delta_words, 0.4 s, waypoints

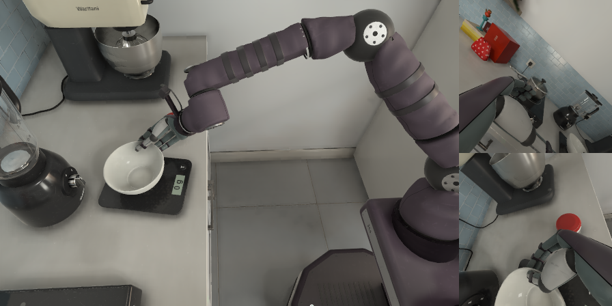R -233 631 486, -81 48 -34, -4 53 85, 1, tips 13 33 139, 20 48 141, 4 49 140, -13 47 136, -27 47 121. L 37 472 -8, -59 20 79, 80 -3 60, 114, tips 15 24 137, 21 -109 141, 4 -109 141, -13 -110 136, -28 -111 118. Camera 712, 1 81 59, 100 -1 0

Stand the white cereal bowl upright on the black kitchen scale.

R left 1 down 7 tipnear 1 tipleft 1 close 1t510527489i498484491m500494497r501496498 L right 0 tipaway 0
